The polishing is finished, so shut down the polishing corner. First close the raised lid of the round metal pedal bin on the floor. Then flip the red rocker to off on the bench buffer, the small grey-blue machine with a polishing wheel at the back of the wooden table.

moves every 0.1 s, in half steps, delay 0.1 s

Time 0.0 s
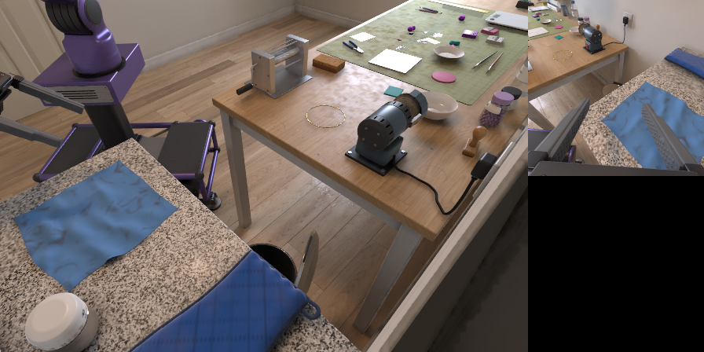C546 R413575357584554502500504400080e361489426

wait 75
R500502500
R500512500e500512500
R500530500e500530500
R500544500e501542498
R500550500e500544496
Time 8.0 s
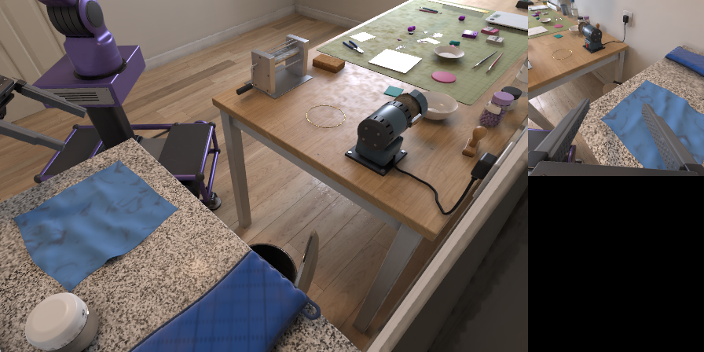C546 R413580357584554502500504400080e361494426

R500548500e500542496
R500542500e500540500
R500528500e500538506
R500512500e501522509
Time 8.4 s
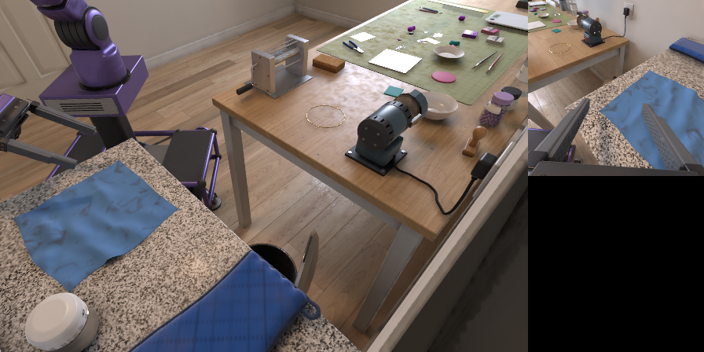C546 R413589357584554502500504400080e361503426

hold
hold
hold
hold
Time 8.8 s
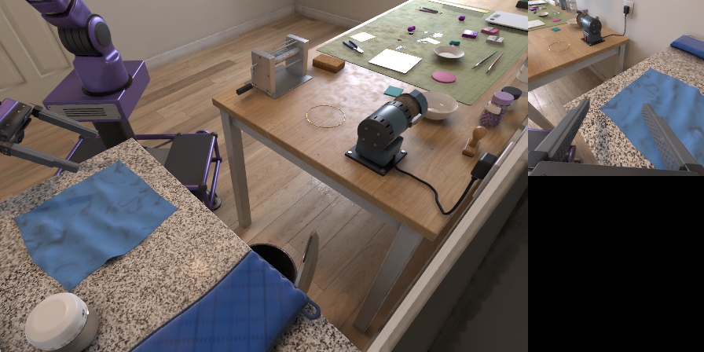C546 R413590357584554502500504400080e361504426

hold
hold
hold
hold
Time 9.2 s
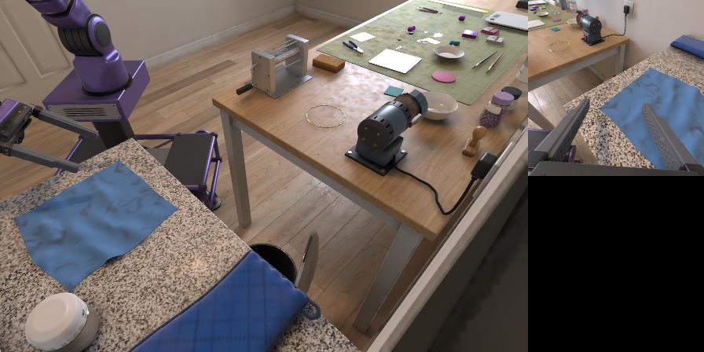C546 R413590357584554502500504400080e361504426

hold
hold
hold
hold
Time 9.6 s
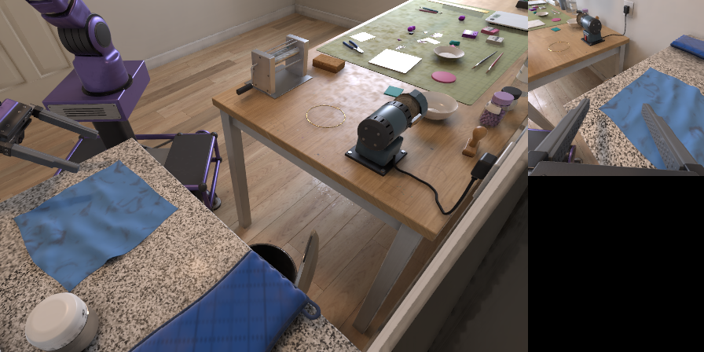C546 R413590357584554502500504400080e361504426

hold
hold
hold
hold
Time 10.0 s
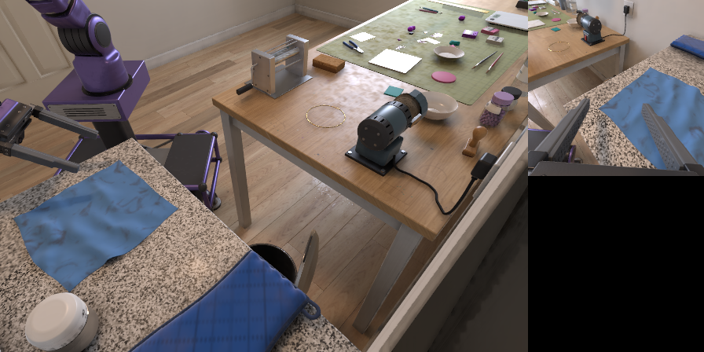C546 R413590357584554502500504400080e361504426

hold
hold
hold
hold
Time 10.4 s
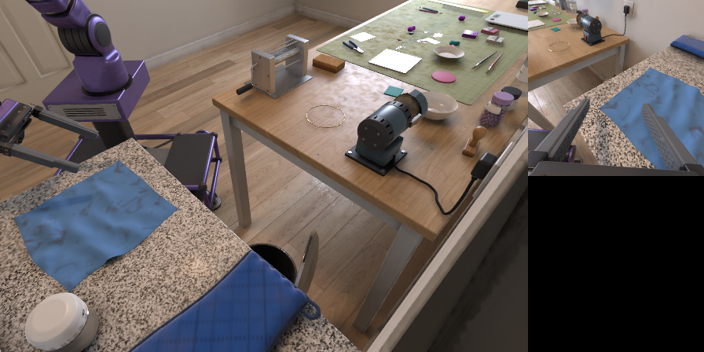C546 R413590357584554502500504400080e361504426

hold
hold
hold
hold
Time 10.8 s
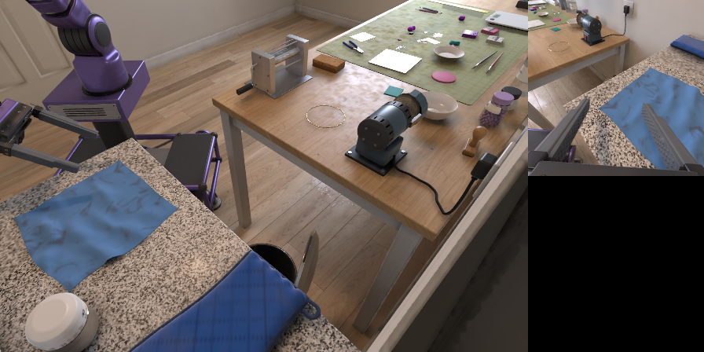C546 R413590357584554502500504400080e361504426

hold
hold
R526500504497506501460
R555500506495510502460
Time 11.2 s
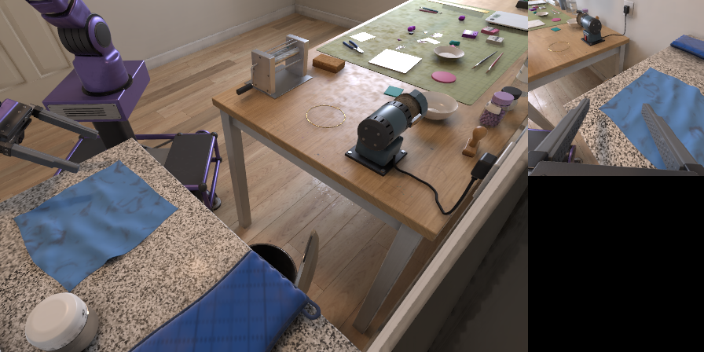C546 R413590357584554502500504400080e361504426

R582502510492514503460
R591506507492518503460
R602510507492520503460
R602516502492520503469
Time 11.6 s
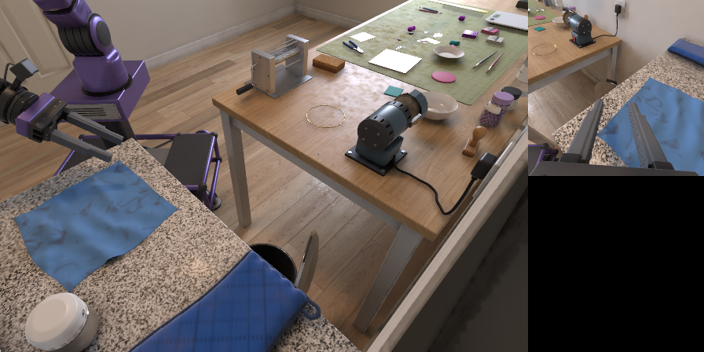C546 R432591359582556489488498401024e368500433

R601522500492518503500
R601526498493516506500
R600530495495516507500e533512480
R599534493496516505500
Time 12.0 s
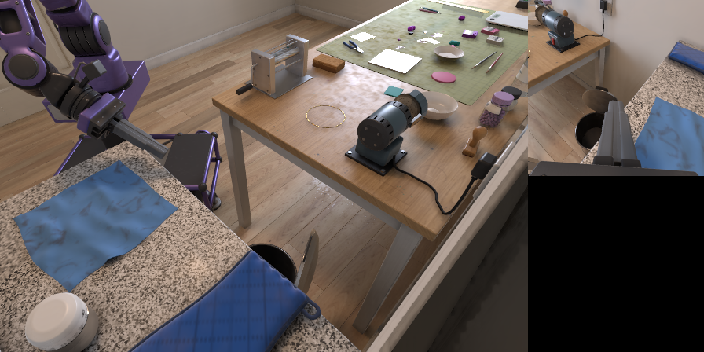C546 R451595359579557478477494403000e374500432

R596538489496514505500
R595544487496514505500
R591548485498514506500
R591552485500512506500
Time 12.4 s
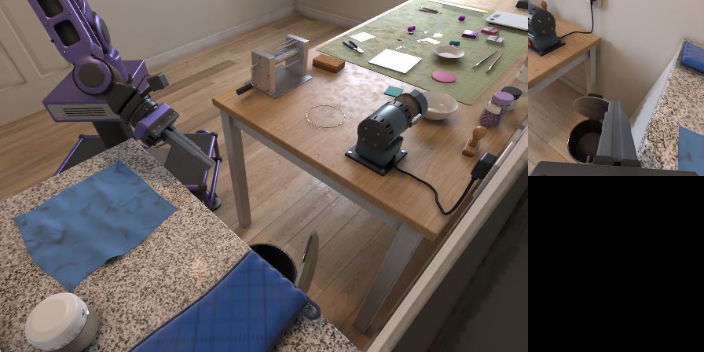C546 R472603357574560468467490406000e383506425

R587554484500512506500
R587558484500512506500
R584562483498510506500
R582564482500510506500
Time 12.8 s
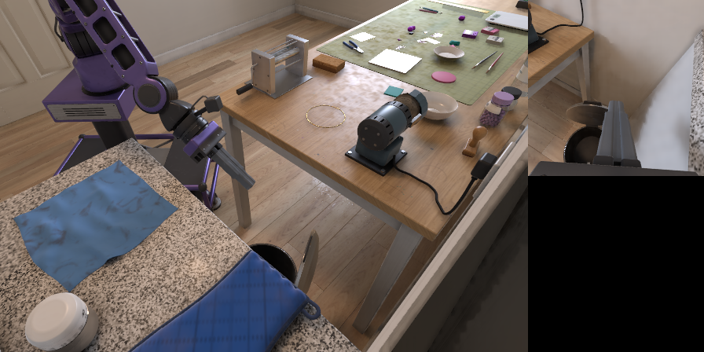C546 R491615354568564463460489409000e400515420

R577568482502510507500
R575572482502510507500
R571576482502508507500
R570578486502508505500
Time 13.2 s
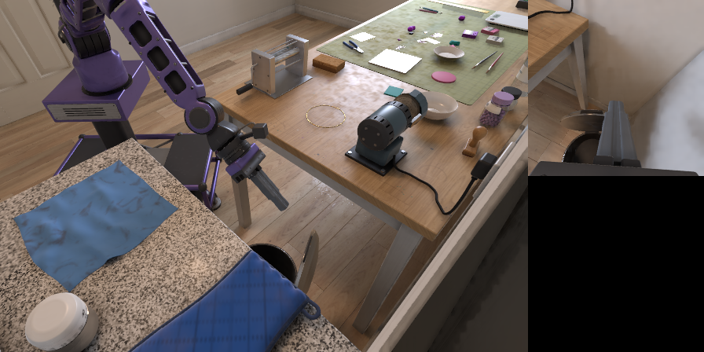C546 R510632350561568459454489412000e421535417

R563584487502508505500
R559588490504508506500
R552586492504506506500
R545584494504506506500
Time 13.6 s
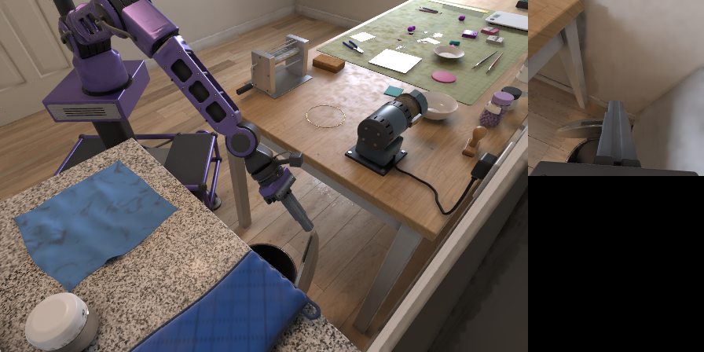C546 R522647349556572458450489414000e428550415

R536574496503504503500
R524560498503504503500
R513532499
R504512500
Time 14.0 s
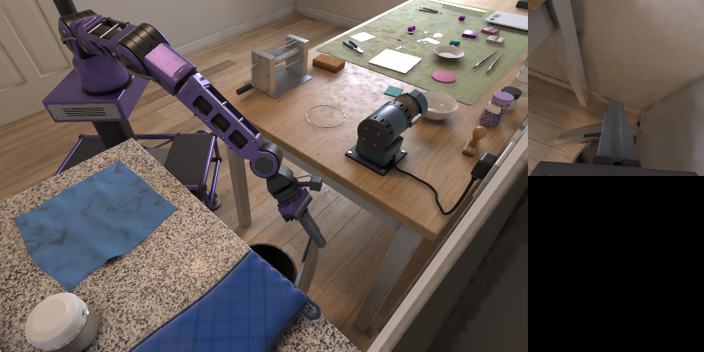C546 R530664348551576459447490416000e433572413

hold
hold
hold
hold
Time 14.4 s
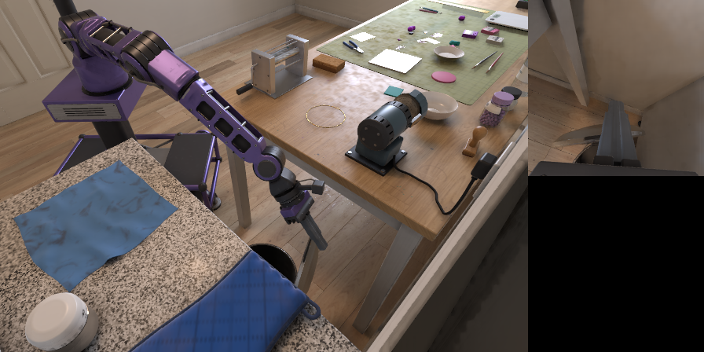C546 R530665348551576459447490416000e433572413

hold
hold
hold
hold
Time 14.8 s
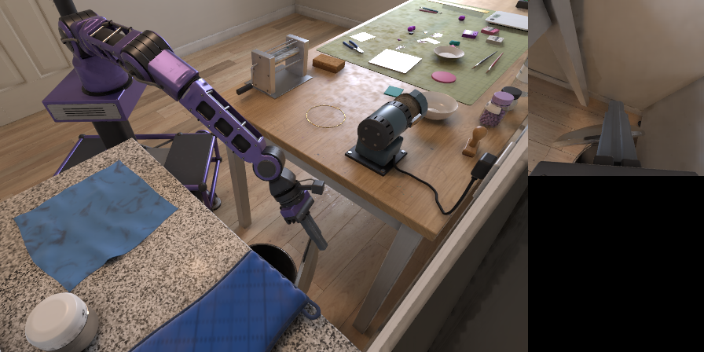C546 R530665348551576459447490416000e433572413

hold
hold
hold
hold
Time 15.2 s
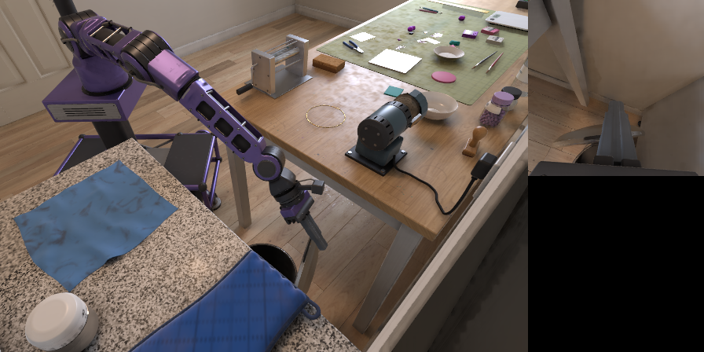C546 R530665348551576459447490416000e433572413

hold
hold
hold
hold
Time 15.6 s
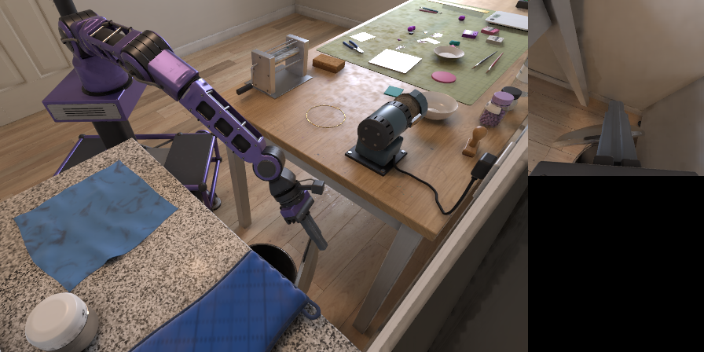C546 R530665348551576459447490416000e433572413

hold
hold
hold
hold
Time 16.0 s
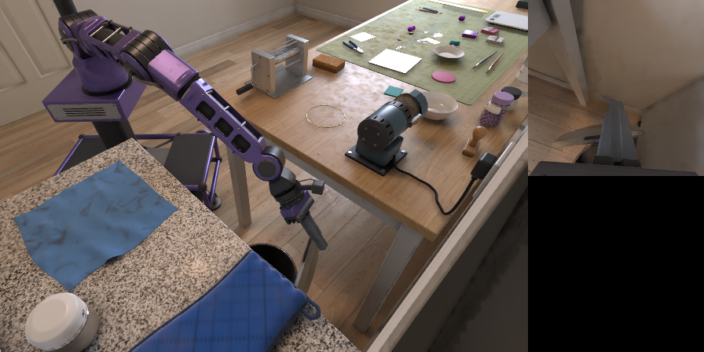C546 R530665348551576459447490416000e433572413

hold
hold
hold
hold
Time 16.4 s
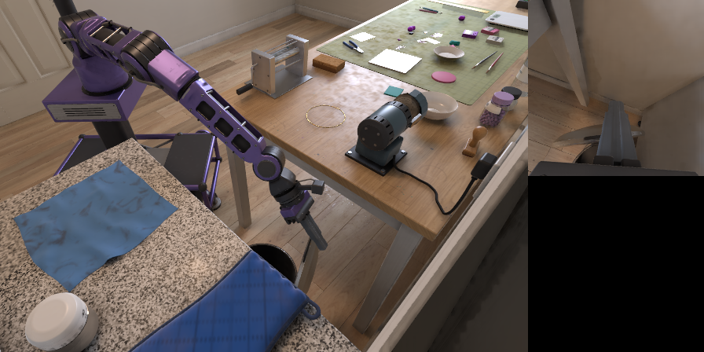C546 R530665348551576459447490416000e433572413

hold
hold
hold
R502504501e504502506
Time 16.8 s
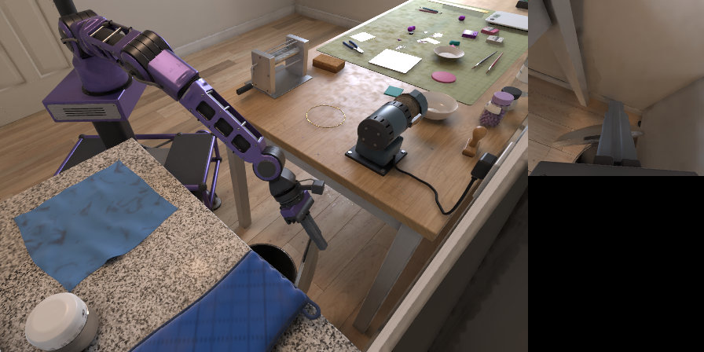C546 R530665348551576459447490416000e433572413

R508526507503500503500e511532506
R516552515506502507500
R515566516505502508500
R514566518504502506500
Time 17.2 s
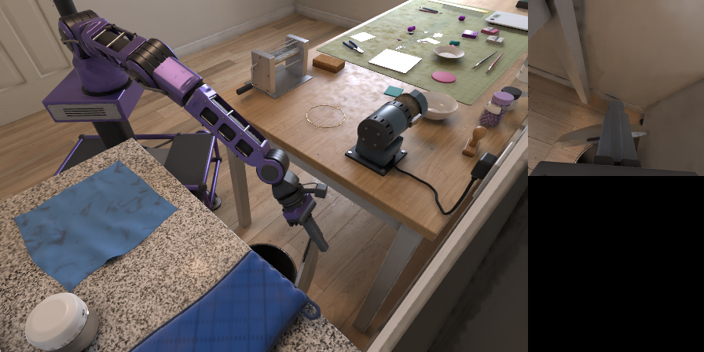C546 R532670349549578461447491416000e435580414

R512562519505502504500
R506552519504500501500
R485524516504500501500
R466498517503500503500
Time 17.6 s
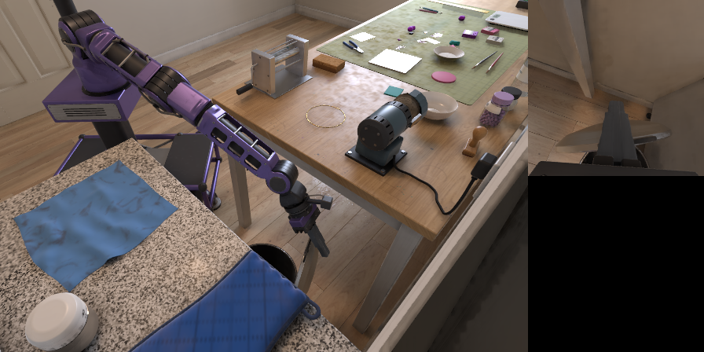C546 R534684354546581463446492416000e436594418

R448486519503500503500
R438490523505500504500
R433492524504502506500
R433498524504502506500
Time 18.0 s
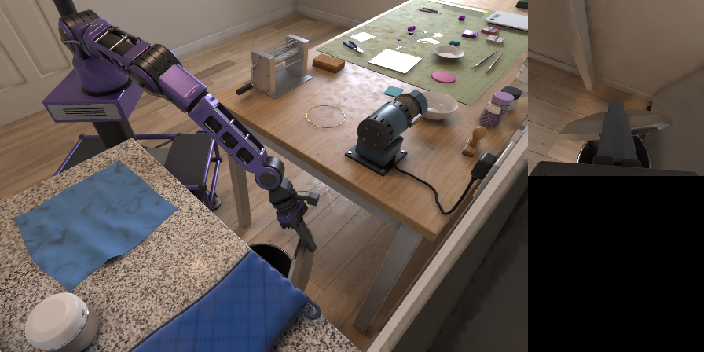C546 R523682358544583465446493416000e435574415

R433502524506500507500
R434506522506500507500
R436510523504502506500
R437514525504502506500
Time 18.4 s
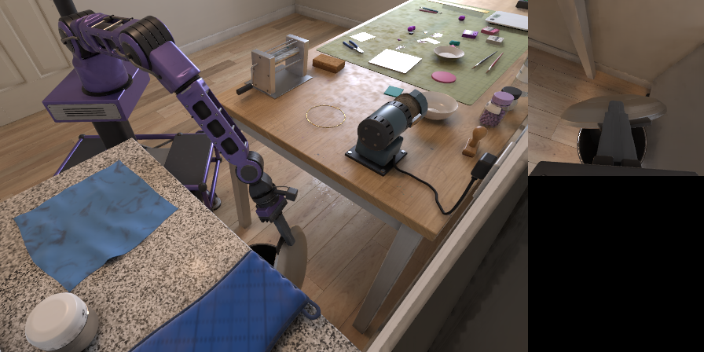C546 R509683363540586468446494416000e434562417

R437518525505500504500
R440522522505500504500
R443526521504500506500
R452526518504500506500
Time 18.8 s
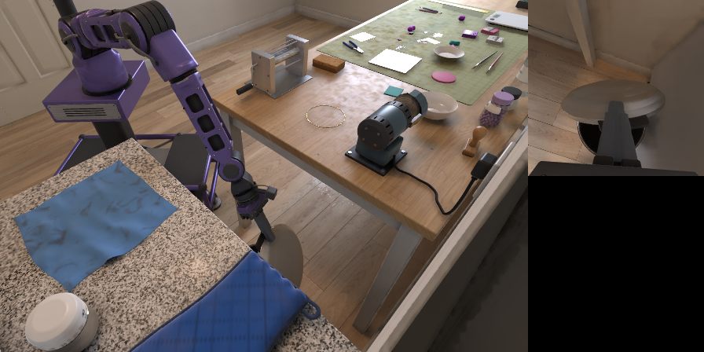C546 R495687369537588470446495416000e436558420

R470516512
hold
hold
hold
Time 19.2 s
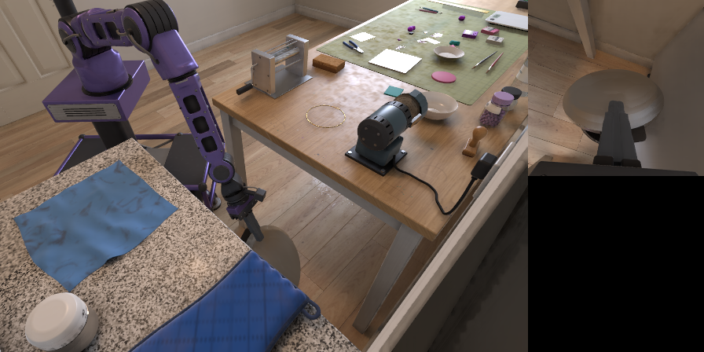C546 R490690371536589472446495416000e436558420

hold
R511476506500502500500
R520450514
R530426522501502498500
